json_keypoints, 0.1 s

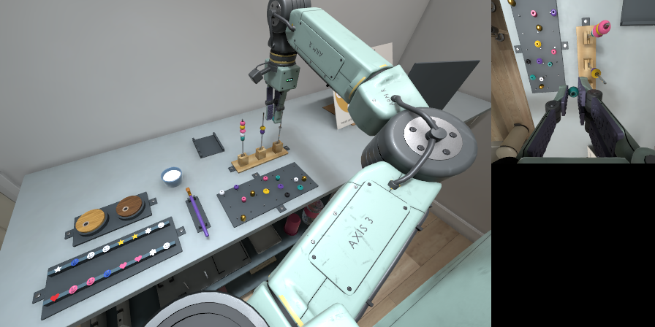R 647 -356 207, 0 1 -100, 100 -7 0, 14. Base. Head -28 45. Camera 228 -38 525, 63 -33 -71, -46 -89 0
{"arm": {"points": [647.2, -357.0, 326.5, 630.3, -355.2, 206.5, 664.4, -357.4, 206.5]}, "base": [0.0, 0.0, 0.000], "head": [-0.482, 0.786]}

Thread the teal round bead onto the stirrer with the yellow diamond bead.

{"arm": {"points": [677.3, -349.1, 354.5, 663.1, -350.0, 234.5, 692.7, -349.4, 234.6]}, "base": [-0.1, -0.1, 0.000]}
